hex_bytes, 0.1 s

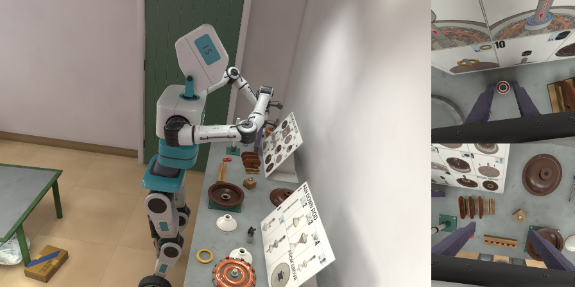R 307 768 1490, 0 100 0, -8 0 -100, 128. L 381 1008 1809, 0 100 0, -8 0 -100, 46. Base. Camera 1024, 5 48 87, 99 -11 0

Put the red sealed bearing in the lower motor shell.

8008008008008008000008028038078047F7801D88800800800
